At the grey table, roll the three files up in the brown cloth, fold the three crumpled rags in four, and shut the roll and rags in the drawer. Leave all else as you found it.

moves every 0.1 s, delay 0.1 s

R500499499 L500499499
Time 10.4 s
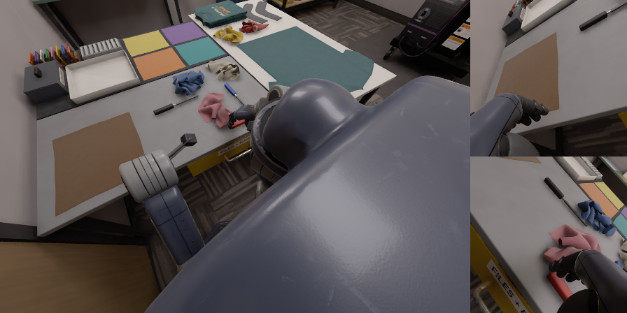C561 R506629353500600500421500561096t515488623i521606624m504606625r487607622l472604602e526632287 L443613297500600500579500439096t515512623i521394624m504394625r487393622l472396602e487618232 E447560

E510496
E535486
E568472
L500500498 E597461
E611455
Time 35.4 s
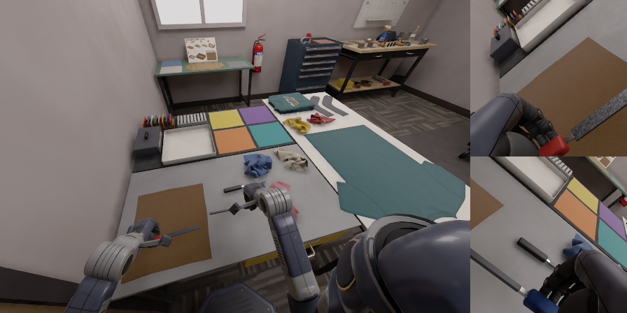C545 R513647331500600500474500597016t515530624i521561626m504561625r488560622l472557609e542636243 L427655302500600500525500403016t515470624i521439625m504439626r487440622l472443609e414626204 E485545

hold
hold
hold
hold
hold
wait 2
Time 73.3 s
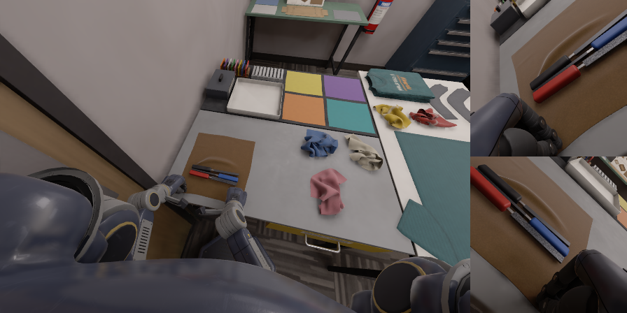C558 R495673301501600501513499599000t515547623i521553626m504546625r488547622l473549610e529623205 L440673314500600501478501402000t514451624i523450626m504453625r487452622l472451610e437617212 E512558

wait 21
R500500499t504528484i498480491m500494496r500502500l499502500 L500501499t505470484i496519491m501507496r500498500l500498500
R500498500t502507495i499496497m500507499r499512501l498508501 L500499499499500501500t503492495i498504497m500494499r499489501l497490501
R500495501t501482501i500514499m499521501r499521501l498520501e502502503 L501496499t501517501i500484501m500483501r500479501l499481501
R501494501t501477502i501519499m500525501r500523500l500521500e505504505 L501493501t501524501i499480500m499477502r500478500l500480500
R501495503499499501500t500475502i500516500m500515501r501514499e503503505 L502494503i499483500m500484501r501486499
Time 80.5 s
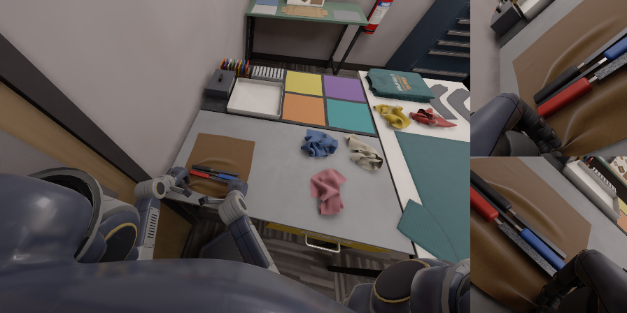C558 R496673310500600502513498599000t514537625i522550626m504552626r488552622l472553609e528626213 L442673323500600501479501402001t515465625i522450625m504449626r488448622l472447609e439623221 E512558

Rt502519494i499491497m500496498 L500504501t500491499
R501503501t504533486i498485493m500493495 Lt501488497i499503499m500503499
Rt506543477i497479489m501490493 L500504500t502473489i498512495m501506496
Ri497478489 L500503500t504461481i497519491m501510494
Lt505459477i497522489m501511493
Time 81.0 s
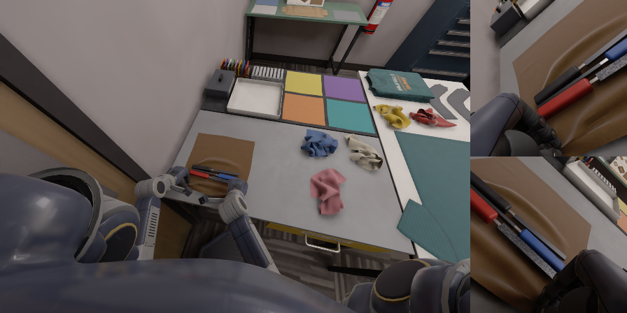C558 R496673311500600502513498599000t514539625i520551626m503550625r488547622l472549609e528626213 L442673324500600501479501402000t515462626i522449626m504452626r488453622l472451609e439623222 E512558

hold
L500503499t505460478m502510494
Rt505540478 Li497523489
hold
Lt505460478
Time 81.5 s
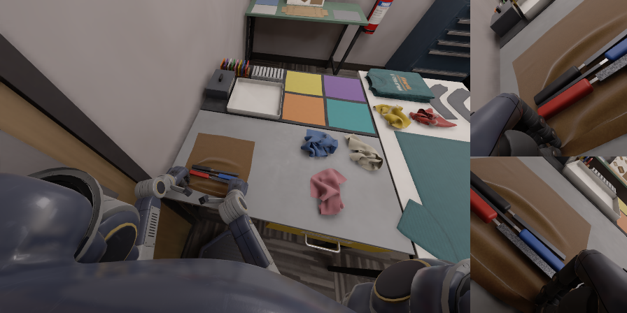C558 R496673311500600502513498599000t515539625i522550626m505550626r488547622l472549609e528626213 L442673324500600501479501402000t515461625i521449626m502454625r488453622l472451609e439623222 E512558

hold
hold
R500502500499500500500 L500502500
R501500501 L500501501498500501500
R501497503497500500500 L500498503497500501500
R501494505496500500500 L501494505497500501500
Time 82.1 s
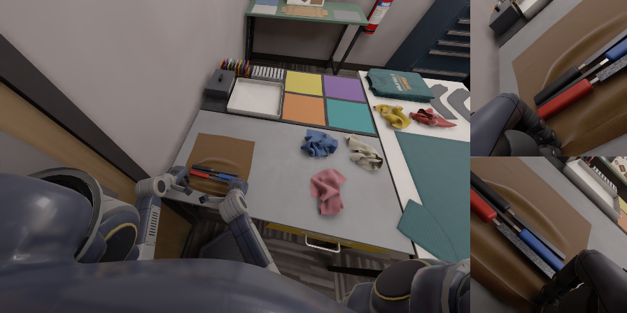C558 R497672311500600501513499599000t515539625i522550626m505550626r488547622l472549609e528626213 L442673324500600499479499402000t515460625i521449626m502454625r488454622l472451609e439624222 E512558

R502492506496500501500e492499510 L502491506496500501500
R502490506495500501500e493500512 L502490507496500501500
R503490506495500501500e491500513 L502490507496500501500
R503491506495500501500e489499513 L502490508495500501500
R502493507495500501500e484495512 L502492509495500501500
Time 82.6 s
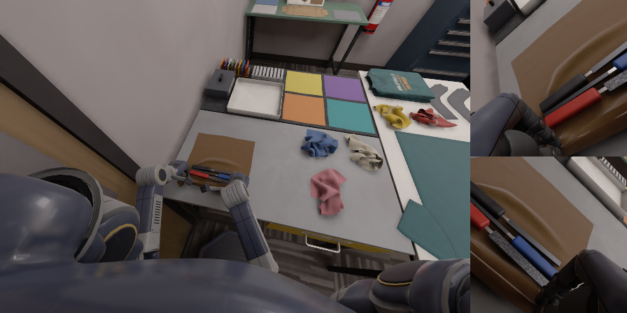C558 R497668314499600491513509599000t515539625i522551626m505550626r488547622l472549609e523626219 L443668327498600491479491403000t515460625i521449626m502454625r488454622l472451609e442628230 E512558

R502495509495500501500e478491512 L502495510495500501500
R502496510495500500500 L502496511494500502500
R503498510495500500500 L503497512494500502500t505461478
R503498510495500501500 L504498512495500501500
R503498510495500501500 L504499511495500501500
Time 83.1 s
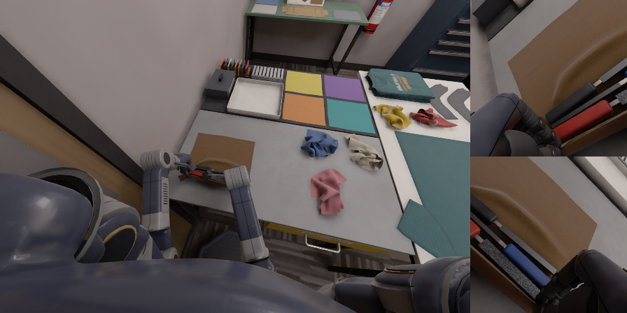C558 R499666319498598481513519597000t515540625i522551626m505550625r488547622l472549609e513622226 L444666333496598481479480404000t515459625i521449626m502454625r488454622l472451609e447632244 E512558

R503500509495500501500 L503499511496500501500
R503501509496500501500 L503500511496500501500
R503502510497500501500 L503502511496500501500
R503503510497500500500 L503503511497500501500m503510495
R503503508497500500500 L503503510497500501500
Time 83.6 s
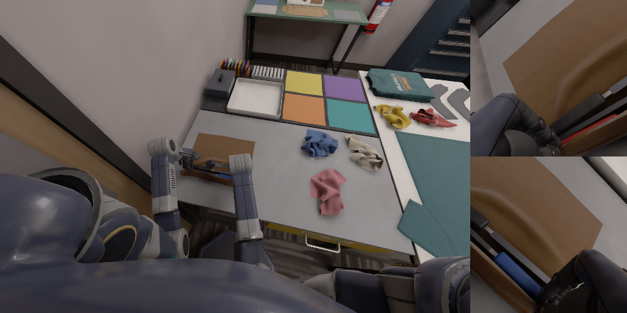C558 R500666325497596473512528595000t515540625i522551626m505550625r488547622l472549609e506618236 L446666340494596473480472406000t515459625i521449626m502454625r488454622l472451609e452633257 E512558

R503503507498500500500 L503502508498501501500
R502502505499500500500 L502501506
R501501502 L501501503499500500500
hold
hold
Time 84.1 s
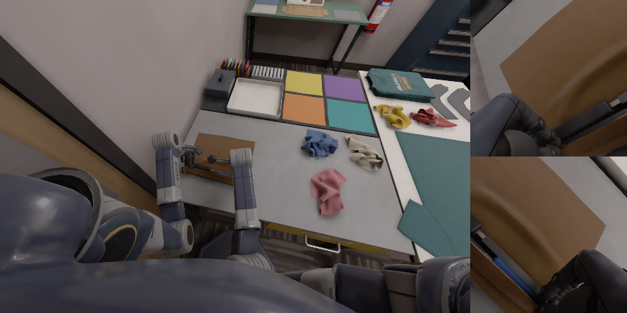C558 R500667328497595469512531594000t515540625i522551626m505550625r488547622l472549609e504616241 L446667343494595469479468407000t515459625i521449626m502454625r488454622l472451609e454633263 E512558

hold
hold
R501500501 L501500501501500500500
R502500502501500500500 L501500502502500500500
R502499504502500500500 L502499504503500500500
R502499505503500500500 L502499505504500500500
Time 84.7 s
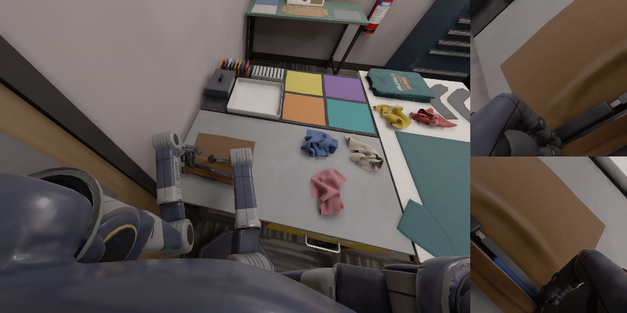C558 R501668329497595470512530595000t515540625i522551626m505550625r488547622l472549609e504616241 L447668344494595470479470407000t515459625i521449626m502454625r488454622l472451609e454633263 E512558

R502499506504500500500 L502500505504500500500
R502500505504500500500 L502500505504500500500
R502500505503500500500 L503499506504500499500
R502499505503500500500 L503499506504500499500
R502499505503500500500 L501499504
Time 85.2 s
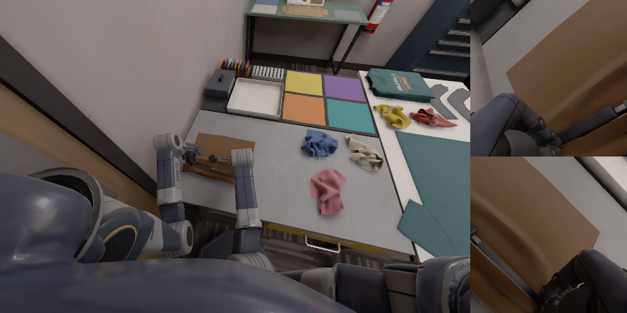C558 R501668332497597476512524596000t515540625i522551626m505550625r488547622l472549609e505617242 L448668348495597477479476405000t515459625i521449626m502454625r488454622l472451609e454633262 E512558

R502500503 L501500502502500500500
R501500501501501500500 L501499501
R501499499
hold
hold
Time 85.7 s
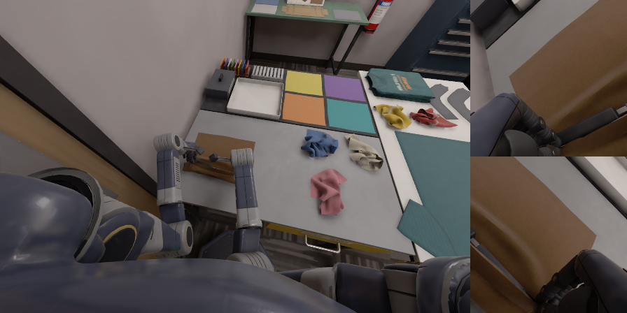C558 R502668334497598479513522597000t515540625i522551626m505550625r488547622l472549609e505617242 L448668349495598480479479404000t515459625i521449626m502454625r488454622l472451609e454633262 E512558

R501499499502500500500t505539479i496478489m500490495r500501500 L500499499502500500500t505462479r500499500
R501498499503500500500t503526487i497488494m499498497r499507501l498506501 L500498499503500499500t503474488i498512495m502502498r500496500l498494501
R500498499504499499500t501500497i499508499m499512500r499520502l497517502 L501498499504500499500t501501498i500493500m501486501r497481501l498485501
R501499499504499499500t501480500i500519500m500524501r499528501l499522501 L501498499504500499500t500521500i500479500m499472502r499474501l501474500
R501498499504500500500t501475501i501522500m501519501r501518499l502520499e507505495 L501498499503500500500t500525500i500479500m501479500r500481500
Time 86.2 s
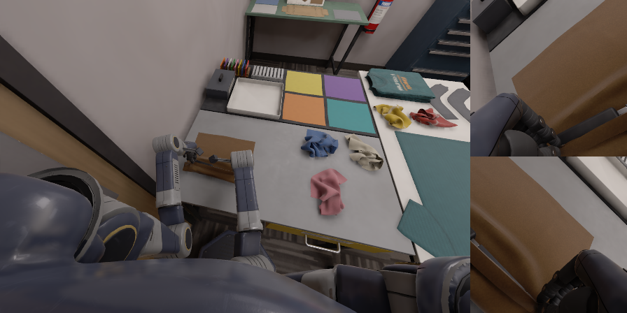C558 R502667334498598483513518598000t514542624i520554626m503553624r487556623l470556611e506618240 L448667350496599484479483404000t515459624i521446626m503449625r487447622l470444610e453633260 E512558

R500498499504500500500i500517500m501514500r501510498e507505495 L500498499503500500500t500520500i500483499m501487499r502491499
R501499499503500500500t500492500i500507500m500505500l502506499 L501499499504500499500t500507500i500494499m501494499r501495499l501496499
R500498499503500500500t500499500i500501500 L500499499504500499500t500501500
R500498499504500499500 L500498499504500499500
R501499499504500499500 L501498498503500499500
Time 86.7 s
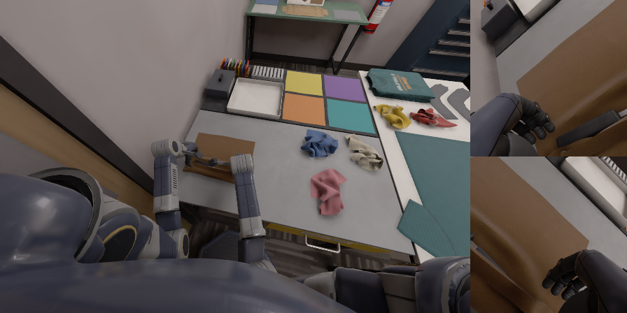C558 R502667334498599489513511599043t515518624i521576626m504575626r487576622l472577610e509620237 L448667350497600490479490403042t515482624i521425625m504425625r487425622l473423609e451633256 E512558

R501499498
L501499499501500500500
hold
hold
hold
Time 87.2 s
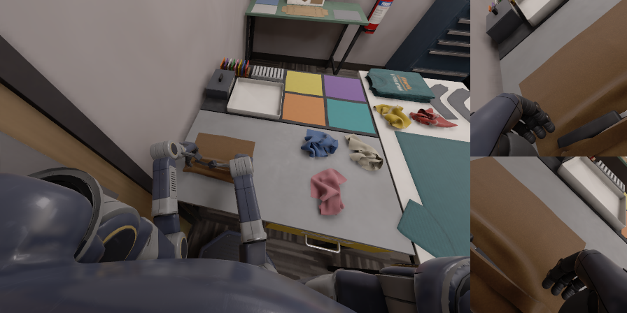C558 R502666334499600492513508599042t515518625i521575626m504575626r487576622l473577610e510621235 L448666350498600494479493403042t515482624i521425625m504424626r487424622l473423609e451633254 E512558

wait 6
R500500500501499500500 L501500500
R500501501502498500500 L502500500501500500500
R500502502503496500500 L502501500503500500500
R500502502503495500500 L503501500503500499500
R499502503503495500500 L503502501503500499500
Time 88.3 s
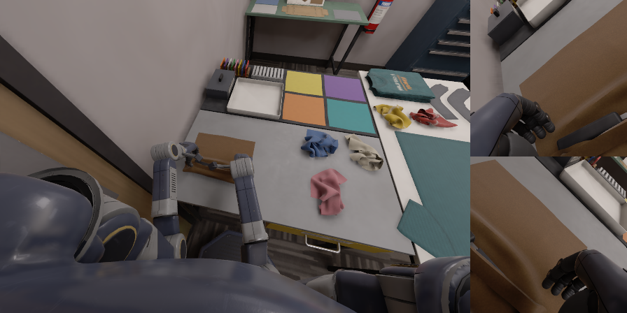C558 R502667336500600496508504600042t515518625i521575626m504575626r487576622l473577610e512622235 L449667350498600496479496402042t515482624i521425625m504424626r487424622l473423609e450633253 E512558

R499502503503495500500 L503502501503500499500
R500501504503496500500 L503501502502500500500
R500501503502497500500 L503500504502500500500
R501500503 L503500507
R502500504 L502500507
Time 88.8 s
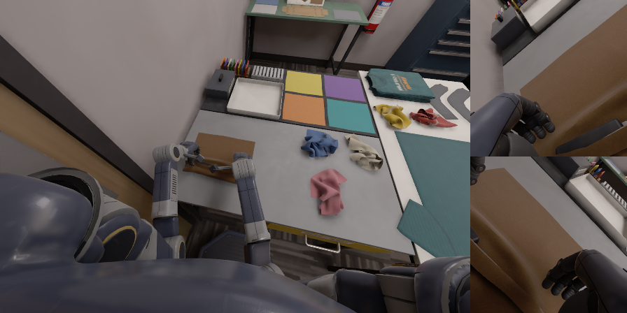C558 R501668338500600500501500600042t515518625i521575626m504575626r487576622l473577610e514623235 L450668353500600500479500402042t515482624i521425625m504424626r487424622l473423609e450633252 E512558

R501500504 L502499508
R501500503 L502499508
R502500504 L503499507
R502500504 L503499507
R501500504 L503500507
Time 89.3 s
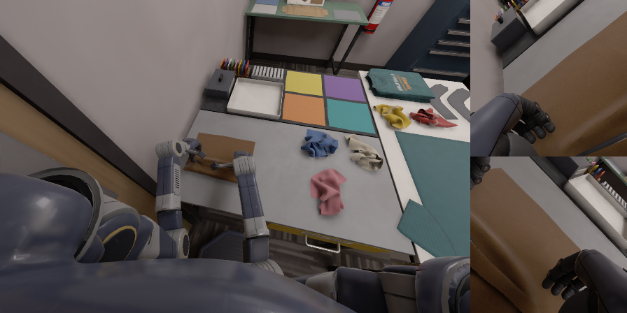C558 R502668341500600500501500600042t515518625i521575626m504575626r487576622l473577610e512622237 L451668357500600500479500402043t515482624i521425625m504424626r487424622l473423609e452633257 E512558

R501500504 L502500507
R501501506 L501500505t500499500
R502502507 L501501504
R503502507 L501501503
R502502507 L502502502
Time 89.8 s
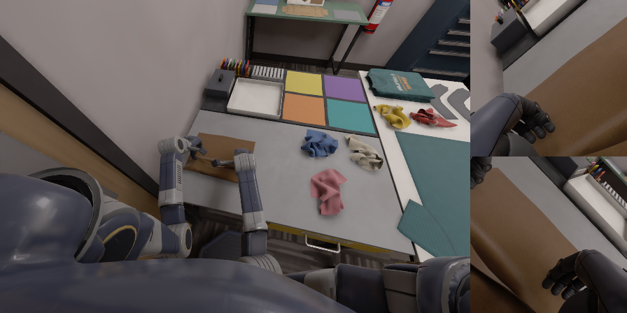C558 R502669344500600500501500600042t515518625i521575626m504575626r487576622l473577610e511621240 L452668361500600500479500402043t515482624i521425625m504424626r487424622l473423609e453633261 E512558

R502501508 L502503502
R501500507 L501503503
R501498506 L501501503t500499500
R501495505 L501498503
R502493504 L502493503
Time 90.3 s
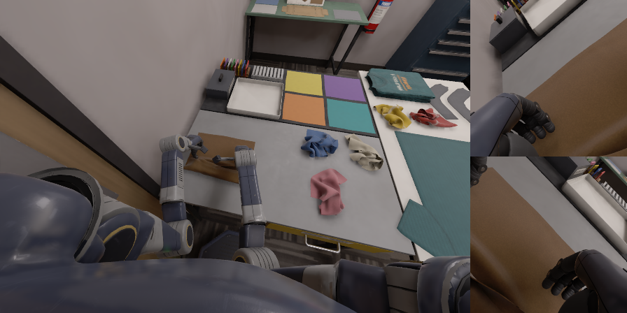C558 R503669348500600500501500600042t515518625i521575626m504575626r487576622l473577610e509619244 L452669363500600500479500402042t515481624i521425625m504424626r487424622l473423609e454633263 E512558

R502492503 L502492502
R502493502 L501493502
R501495501e501500503 L501495502
hold
hold
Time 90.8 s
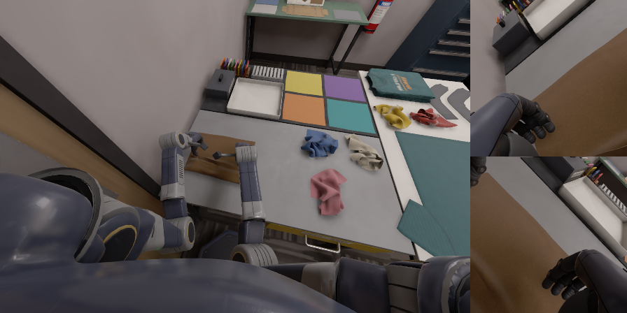C558 R504666350500600500501500600042t515518625i521575626m504575626r487576622l473577610e508618246 L453666365500600500479500402041t515481624i521425625m504424626r487424622l473423609e455632265 E512558

hold
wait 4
B504500500
B514500499
B525500498
R501501502 B528500498
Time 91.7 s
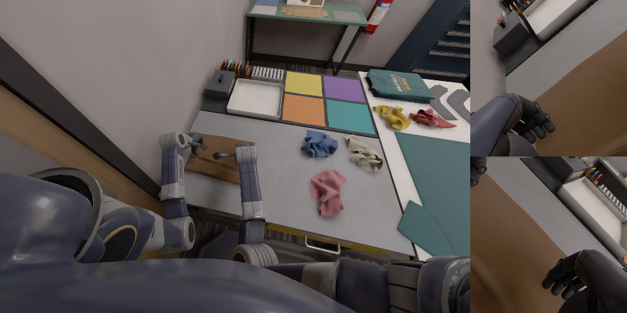C558 R504666351500600500501500600042t515518625i521575626m504575626r487576622l473577610e509619248 L453666366500600501479501402041t515481624i521425625m504424626r487424622l473423609e455633267 E512558

B522500499
hold
hold
Lt500501500
hold
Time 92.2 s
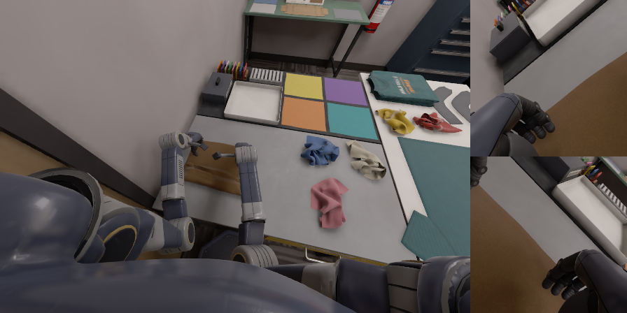C559 R503666349500600500501500600042t515518625i521575626m504575626r487576622l473577610e508619244 L453666363500600500479500402041t515481624i521425625m504424626r487424622l473423609e454632263 E512558

hold
hold
hold
hold
hold
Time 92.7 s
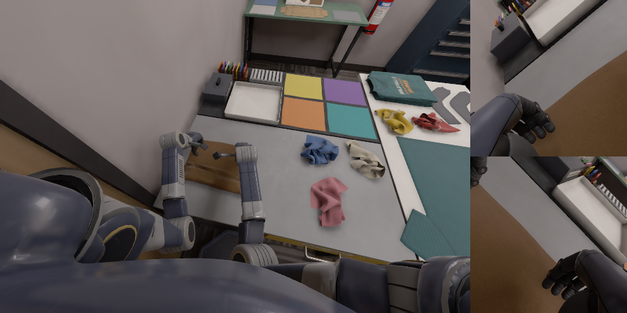C558 R503666350500600500501500600042t515518625i521575626m504575626r487576622l473577610e508619246 L453666364500600500479500402042t515482624i521425625m504424626r487424622l473423609e455632264 E512558

hold
R502497500t500502500i500498500m500498500r500495500l500496500 L501499502t500495500i500505500m500505500r500505500l500504500
R503493500500501500500t501509499i500495499m500497499 L501499506t501491498m500503499
R504486500t500504500i500496500m500496500r500497500l500499500 L502498510t500497500i500502500m500503500r500503500
R504480499500502500500t500508498i500495499m500497499r500499500l500499500 L502498513t500493499i500504499m500503499
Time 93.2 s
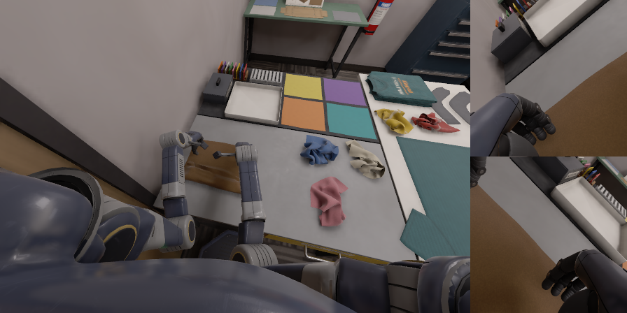C558 R504665350500600500501500600037t515521624i521573625m504573625r487572622l472574610e508618246 L453666366500600500479500402034t515477624i521429625m504428625r487428622l473426609e455632266 E512558

R506475499500502500500t501515496i499491498m500495499 L502497517501500500500t501484496i500509498m500506499
R507473500500502500500t500498500i499500500m500499500 L503497520t500499500i500502500m500501500
R507475500500503500500i500503501m500501501 L503497519t499507502i500496501
R506479500t499491502e486487504 L503498515
R504484499500501500500e487488503 L502498510501500500500t500505501
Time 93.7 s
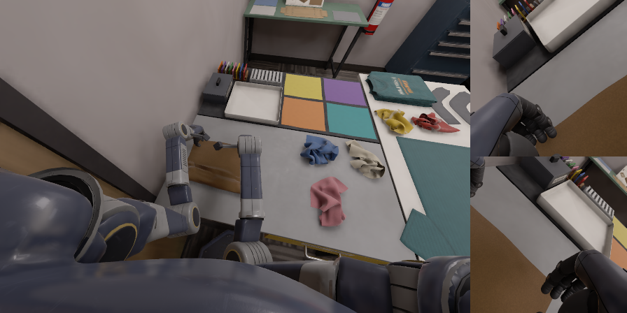C558 R507652350500600500506500600028t515526623i520569625m504570625r487571621l472573610e504615248 L454665376500600501479501402025t515472623i521432625m504431625r487429622l473427609e458630276 E512558

R502490499500501500500i500501500 L501498506
R502495499
hold
hold
hold
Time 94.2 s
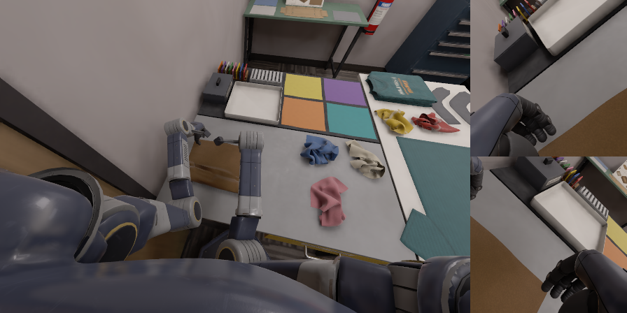C558 R508647350500600500507500600032t515523624i521571625m504571625r487571621l472573610e501612248 L455665379500600501479501402032t515477624i521430625m504430625r487429622l473427609e459629279 E512558

hold
R499502497501500501500
R498505495
R496507492501500502500
R494510490502499503500
R493513488502499503500
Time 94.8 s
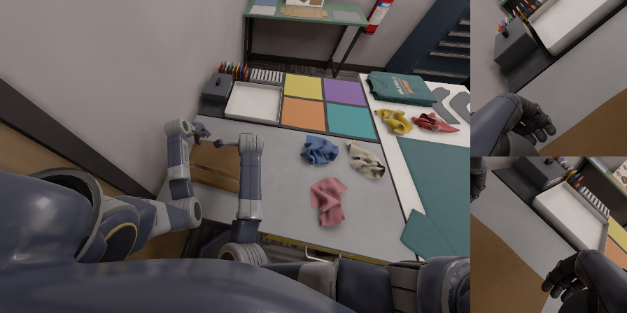C558 R506649349498600501507499600032t515523624i521571625m504571625r487571621l472573610e502613246 L455665379500600501479501402032t515477624i521430625m504430625r487429622l473427609e459629279 E512558

R493514486502499503500
R494515485503499504500
R495515484504499505500
R497514484505499505500
R501512485506500505500e527516478
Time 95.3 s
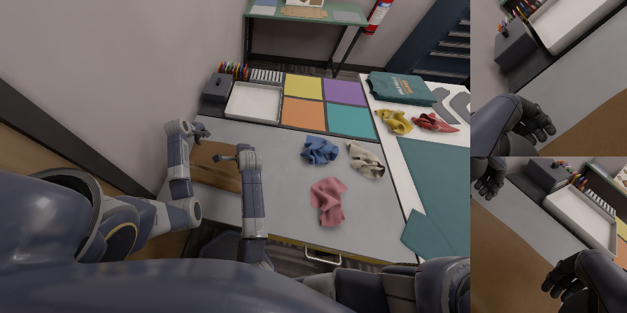C558 R502658342491599506505494600032t515523624i521571625m504571625r487571621l472573610e508619235 L455665379500600501479501402032t515477624i521430625m504430625r487429622l473427609e459629279 E512558

R506509487507500505500e533517480
R514506490508499504500
R524501495508499503500
R532493502509499501500e542514493
R537484509512499499500e546513499
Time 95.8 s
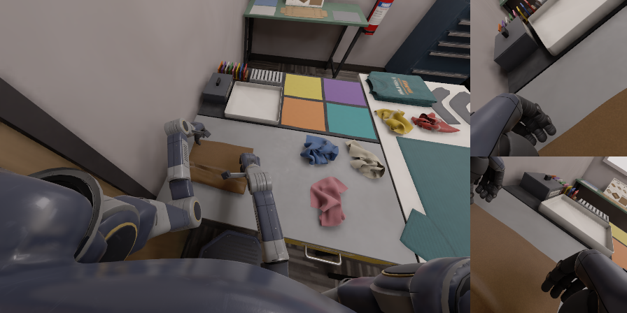C558 R508662337484597520505481598032t515523624i521571625m504571625r487571621l472573610e526628224 L455665379500600501479501402032t515477624i521430625m504430625r487429622l473427609e459629279 E512558

R536475514513499498500e547510505
R529475516510498498500e545507512
R521489514504497496500e540504518
R516507510497498494500e534502521
R514520507491500493500e528500524
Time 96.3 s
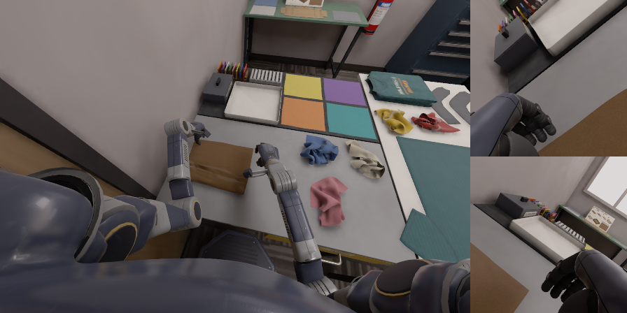C558 R524652345487592536500463593032t515523624i521571625m504571625r487571621l472573610e550633228 L454665379500600501479501402032t515477624i521430625m504430625r487429622l473427609e458629279 E512558

R512522508490501493500e523499528
R511518511490502493500e518497530
R508510514492503493500e513496533
R503503516493503495500e507494534
R499498518494503496500e502493534
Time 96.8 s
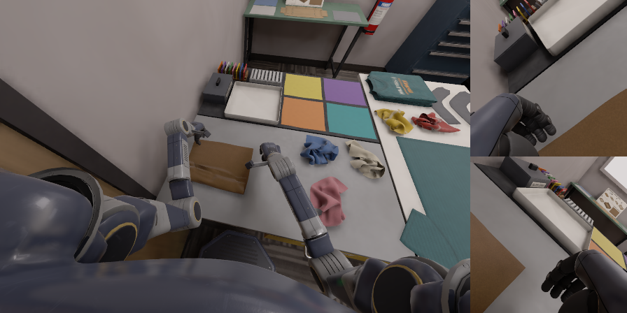C558 R531662351500598520499480598032t515523624i521571625m504571625r487571621l472573610e561632243 L454665379500600501479501402032t515477624i521430625m504430625r487429622l473427609e458629279 E512558

R493494518495504497500e498493533
R489491516496504499500e494492531
R485488515497504500500e491492528
R483487513497504500500e488491527
R481488510497503501500e486491524
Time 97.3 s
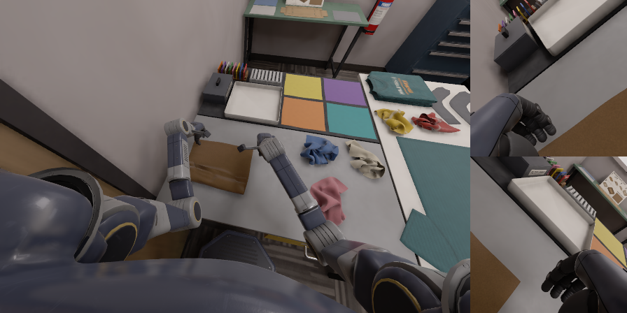C558 R527659360505599510505490599032t515523624i521571625m504571625r487571621l472573610e560628261 L454665379500600501479501402032t515477624i521430625m504430625r487429622l473427609e458629279 E512558

R479488508497503502500e485491520
R479488506497502502500e485492518
R480489504498502502500e486493515
R482491502498502501500e487494512
R485492501498501501500e489494509
